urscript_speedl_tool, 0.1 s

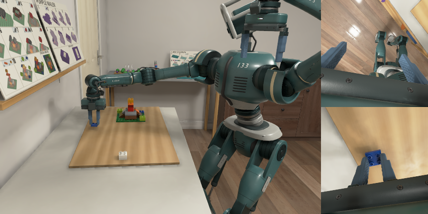R -319 462 1222, -1 100 1, 100 1 0, 24. L 307 74 801, 0 100 0, -58 0 82, 110. Base. Camera 1310, 1 29 96, 100 -3 0

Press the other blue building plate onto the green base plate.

speedl(in_tool([0.156, 0.147, -0.063, -0.01, 0.00, -0.16]), a=5) # right
rq_move(229) # right
speedl(in_tool([0.000, 0.000, 0.000, 0.00, 0.00, 0.00]), a=5) # left
rq_move(0) # left
set_base([0.000, 0.000, 0.00])
